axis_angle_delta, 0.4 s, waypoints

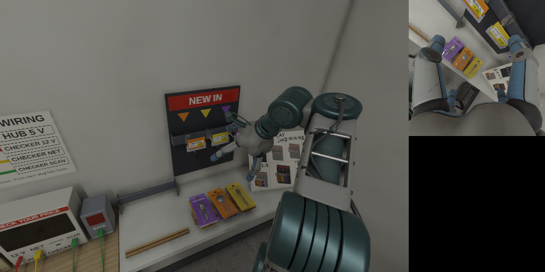R 527 52 382, 54 25 -81, 41 -91 -1, 160, tips 0 -93 157, 93 0 158, 0 92 158, -93 0 158. Base. Camera 30 164 728, 87 1 -50, 1 -100 0

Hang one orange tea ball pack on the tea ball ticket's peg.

position: 1.0 1.0 -7.0; rotation: 0.14 0.56 -0.82 13.2; gripper: 12.7; thumb: 0.0 2.2 0.0; index: -2.1 0.0 0.0; middle: 0.0 -2.1 0.0; ring: 2.1 0.0 0.0
base: 0.0 0.0 0.0
